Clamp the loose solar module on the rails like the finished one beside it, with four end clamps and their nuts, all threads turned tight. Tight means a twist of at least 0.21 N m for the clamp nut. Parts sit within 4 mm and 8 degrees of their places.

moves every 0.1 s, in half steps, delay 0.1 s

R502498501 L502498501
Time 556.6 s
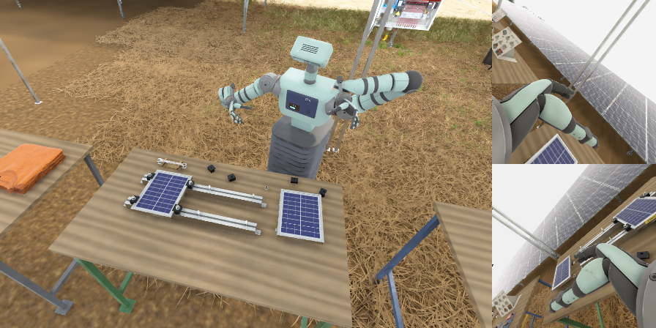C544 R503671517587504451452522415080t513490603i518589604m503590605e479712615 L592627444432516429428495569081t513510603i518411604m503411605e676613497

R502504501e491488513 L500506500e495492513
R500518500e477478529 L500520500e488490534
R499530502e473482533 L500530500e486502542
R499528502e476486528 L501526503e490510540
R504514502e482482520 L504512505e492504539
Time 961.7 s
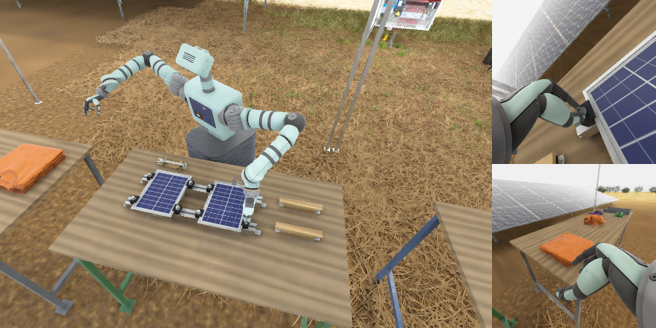C544 R290693543505572430400500494034t513507605i513571605m505536562e354652635 L506721394501600495509505599002t513471604i513451605m506462553e556649469

Lt499484494
Lt500488496i502510497
Lt500496499i501503499
Lt501501500i500499500
Lt500502500
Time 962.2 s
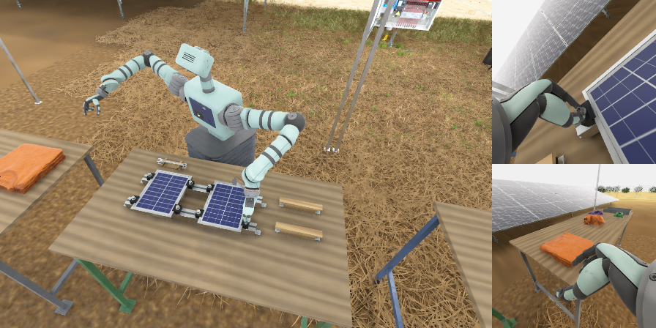C544 R290693543505572430400500494034t513507605i513571605m505536562e354652635 L506721394500600495509505599004t513472605i514449605m506462553e556649469

Lt500502500i499499500
Lt500502500i500498500
Lt500505500i500495500m500500501
Lm500499503
Lm500500504
Lm500500505
L502496501500498500500m500501503
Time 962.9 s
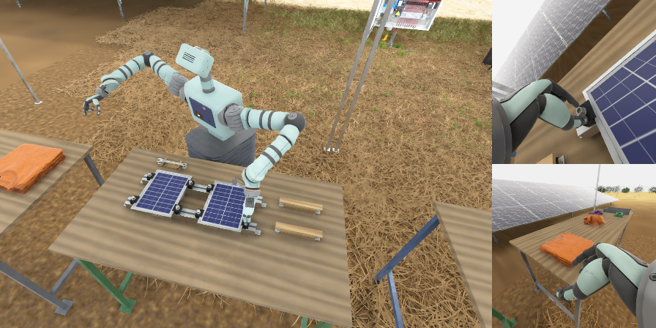C544 R290693543505572430400500494034t513507605i513571605m505536562e354652635 L506721394500600495509505599012t513478605i513444605m506462555e556649469

L502496501500486500500m500502504
L502496501500470500500m500501504
L499496502500440500500
L499498502500414500500
L499496502500402500500
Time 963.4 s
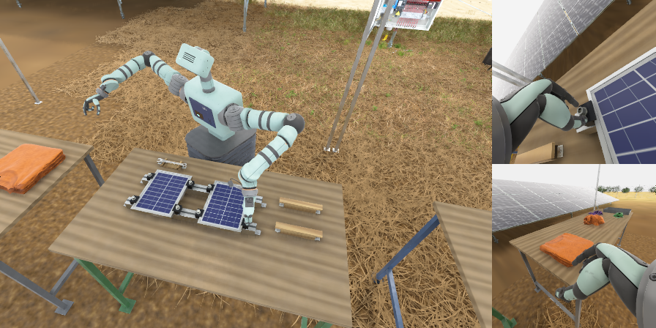C544 R290693543505572430400500494034t513507605i513571605m505536562e354652635 L507721394501600496484504599012t513478605i513444605m506463562e554649465

L499496502500398500500
L499498502499398497500
L501498503501398498500e430506437
L501498503501398498500
L499494502501398498500
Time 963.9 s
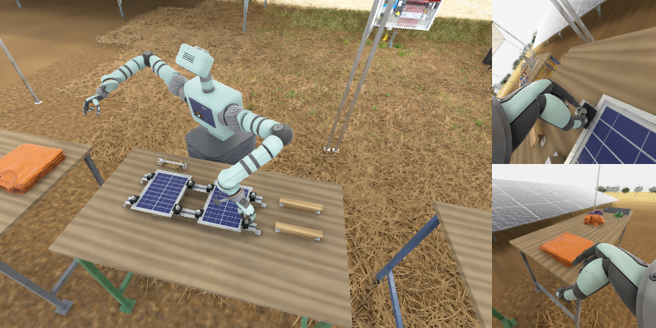C544 R290693543505572430400500494034t513507605i513571605m505536562e354652636 L507721394504600498407504536012t513478605i513444605m506463562e535650445

L499498502501400498500
L499498502501402498500
L501498503500400500500
L502496501500400500500
L502496501500402500500
